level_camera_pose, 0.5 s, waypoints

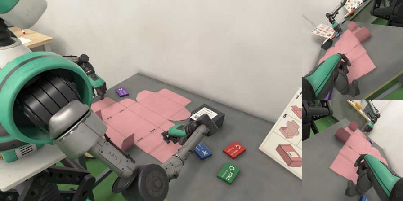R 95 700 674, -7 100 5, -72 -8 69, 30, tips 16 16 107, 16 78 107, 6 43 74, -10 40 66, -21 39 60. L -292 702 1045, 7 99 -8, -72 10 68, 31, tips 16 -16 107, 16 -79 108, 6 -44 74, -10 -40 66, -22 -39 59. Base. Camera 1510, 0 56 83, 100 0 0
R524675419493600505428492569030t500500500i500500500m500500500r500500500l500500500 L427675511507599492428510568031t500500500i500500500m500500500r500500500l500500500 B500500500

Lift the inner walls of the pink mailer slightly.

R523680418494600505428492569031r500500499 L427681511507599493428510568031m500500499r500500499l501500499
